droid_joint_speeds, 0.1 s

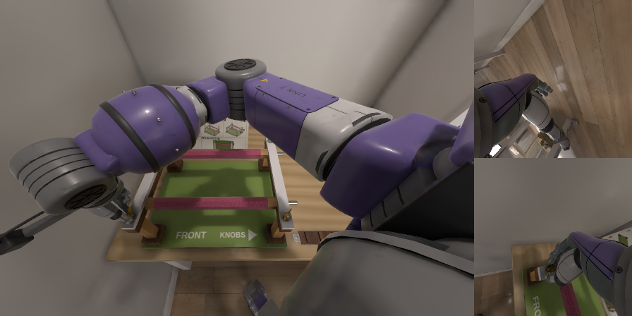R joints 108 17 -92 115 57 -89 90, 414 63 956, -19 -2 -98, 97 17 -19, 18, tips 15 30 125, 24 63 125, 6 64 125, -10 40 66. L joints 15 26 -96 32 97 -33 75, -195 247 483, -65 -65 -40, 31 -70 64, 96, tips 15 12 123, 21 -106 124, 4 -106 125, -13 -107 122. Torso joints 445. Base. Head -40 50. Camera 140 -50 1325, 49 -42 -76, -64 -76 0

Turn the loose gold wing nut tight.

[0.04, -0.10, -0.06, -0.06, 0.07, -0.22, 0.65, 0.84, 0.000, 0.000, 0.000, 0.000, 0.000, 0.000, 0.000, 0.000, 0.000, 0.000, 0.000, 0.000, 0.00, 0.00, -0.01, 0.01, -0.01, 0.00, 0.02, 0.00, 0.000, 0.000, 0.000, 0.000, 0.000, 0.000, 0.000, 0.000, 0.000, 0.000, 0.000, 0.000, 0.001, 0.000, 0.000, 0.00, 0.00, 0.00]
